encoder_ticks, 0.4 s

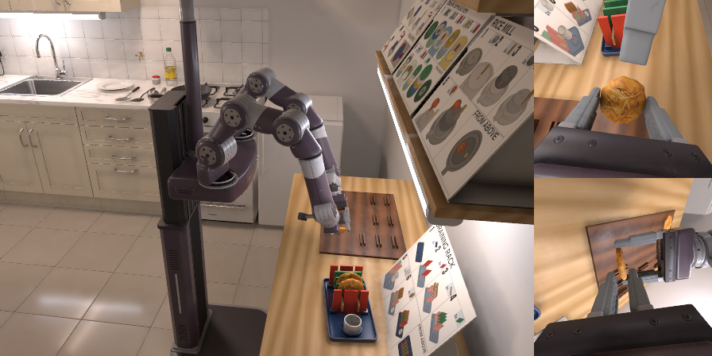R joints 16 33 52 77 73 49 -87, 453 -136 149, 19 70 -69, -17 71 68, 20. L joints -17 39 65 52 95 40 13, 465 -84 101, 16 -71 -68, -97 2 -25, 69. Torso joints 838. Base. Camera 384 -1429 998, -11 88 -46, 99 13 0
2235,2426,2645,2921,2882,2608,1053,20,1854,2496,2793,2636,3134,2498,2193,69,838,0,0,2048

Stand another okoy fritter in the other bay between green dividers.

2221,2445,2649,2904,2899,2603,1048,20,1854,2496,2793,2636,3133,2499,2193,68,838,0,0,2048
